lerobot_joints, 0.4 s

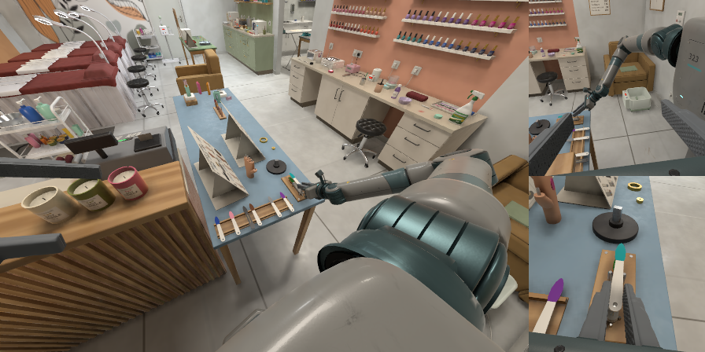R joints -17 78 -32 110 -20 -36 -74, 487 -577 71, 76 -16 -62, -21 -98 0, 18. L joints 55 35 -18 125 -54 82 -15, 399 76 576, -31 -88 -35, -95 29 10, 128. Torso joints 854. Base. Camera 118 -50 780, 55 -42 -72, -60 -80 0
{"right_j1.pos": -16.6, "right_j2.pos": 78.1, "right_j3.pos": -32.4, "right_j4.pos": 110.3, "right_j5.pos": -20.3, "right_j6.pos": -35.8, "right_j7.pos": -74.1, "right_grip.pos": 14, "left_j1.pos": 55.2, "left_j2.pos": 34.9, "left_j3.pos": -18.3, "left_j4.pos": 124.7, "left_j5.pos": -54.5, "left_j6.pos": 82.5, "left_j7.pos": -14.8, "left_grip.pos": 100, "t1.pos": 853.9, "forward.pos": 0.0, "left.pos": 0.0, "turn_left.pos": 0.0}

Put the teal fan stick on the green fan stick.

{"right_j1.pos": -16.6, "right_j2.pos": 76.9, "right_j3.pos": -32.4, "right_j4.pos": 109.5, "right_j5.pos": -21.6, "right_j6.pos": -35.8, "right_j7.pos": -74.1, "right_grip.pos": 10, "left_j1.pos": 55.2, "left_j2.pos": 34.9, "left_j3.pos": -18.4, "left_j4.pos": 124.7, "left_j5.pos": -54.5, "left_j6.pos": 82.5, "left_j7.pos": -14.8, "left_grip.pos": 100, "t1.pos": 853.9, "forward.pos": 0.0, "left.pos": 0.0, "turn_left.pos": 0.0}
